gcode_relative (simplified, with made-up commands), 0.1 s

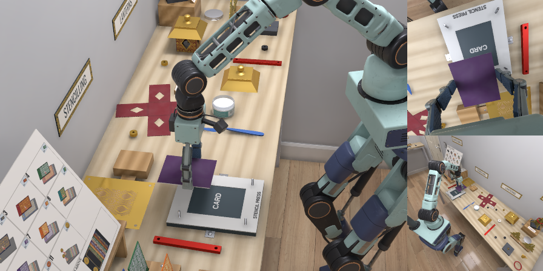R 596 137 89, 1 0 -100, 34 94 0, 108. Base. Camera 739 1319 1157, -11 -77 -63, -99 17 -3

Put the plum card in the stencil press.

G91 G1 X-16.6 Y15.9 Z-9.6 A0.0 B0.0 C0.0 S106.2
